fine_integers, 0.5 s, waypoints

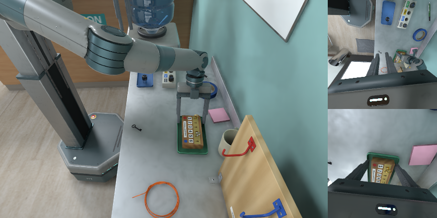R 704 -285 28, 2 -30 -95, 100 4 0, 98. L 432 -126 355, 11 -24 -96, 93 38 1, 22. Camera 632 -808 649, -6 68 -73, 100 8 -1
70356,-28465,2775,20115,20880,-3093,9760,43211,-12582,35516,16256,24126,-2075,2182

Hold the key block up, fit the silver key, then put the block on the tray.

70393,-28517,7074,20128,20892,-3094,9760,43226,-12584,35514,16255,24123,-2077,2182
